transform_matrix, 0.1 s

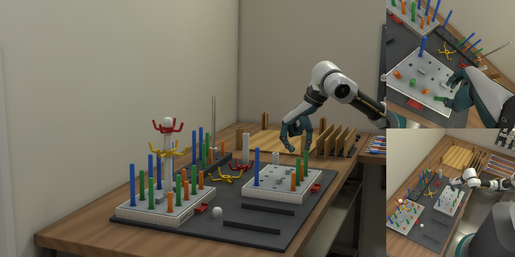R 351 -331 124, -15 7 -99, 89 -42 -17, 29, tips 13 23 124, 23 67 125, 6 68 125, -10 40 66, -21 39 59. Base. Camera 678 1271 541, -1 -98 -22, -100 1 0
matrix: 0.422 0.893 -0.154 0.351 0.907 -0.416 0.073 -0.331 0.001 -0.171 -0.985 0.124; gripper: 0.029; thumb: 0.013 0.023 0.124; index: 0.023 0.067 0.125; middle: 0.006 0.068 0.125; ring: -0.010 0.040 0.066; little: -0.021 0.039 0.059
base: 0.000 0.000 0.000

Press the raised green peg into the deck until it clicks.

matrix: 0.424 0.892 -0.157 0.348 0.906 -0.417 0.073 -0.331 0.000 -0.173 -0.985 0.107; gripper: 0.026; thumb: 0.015 0.027 0.125; middle: 0.007 0.067 0.125; ring: -0.010 0.041 0.065
